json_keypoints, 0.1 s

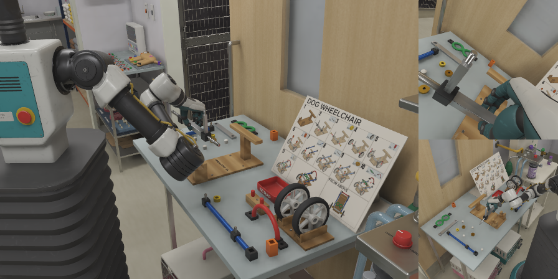R 349 -397 171, 14 0 -99, 59 -80 9, 14, tips 15 31 124, 23 60 126, 6 60 125, -10 42 56, -22 42 51. Base. Camera -986 -572 734, 90 8 -42, 7 -100 -5
{"arm": {"points": [332.9, -396.3, 289.9, 339.4, -383.1, 169.6, 359.6, -410.4, 172.6], "thumb": [14.6, 31.1, 123.7], "index": [23.0, 60.0, 125.7], "middle": [6.2, 60.4, 124.9], "ring": [-10.0, 42.5, 55.9], "little": [-21.8, 41.5, 50.6]}, "base": [0.0, 0.0, 0.000]}

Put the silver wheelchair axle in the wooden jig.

{"arm": {"points": [297.8, -394.6, 255.6, 303.0, -386.3, 135.6, 313.4, -403.6, 136.6], "thumb": [17.9, 60.2, 111.1], "index": [20.6, 43.6, 119.4], "middle": [5.0, 47.2, 118.1], "ring": [-10.2, 42.7, 55.8], "little": [-21.4, 41.6, 50.5]}, "base": [0.1, 0.1, 0.000]}
